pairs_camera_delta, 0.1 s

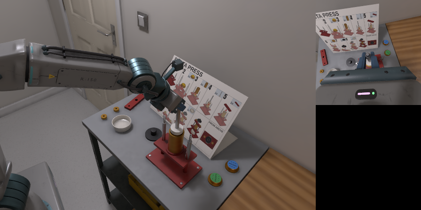R 70 2 721, 52 33 79, 59 53 -61, 13. Camera 1641, 2 -76 -65

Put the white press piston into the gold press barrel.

position x=+0 y=+12 z=+9 grip=-13
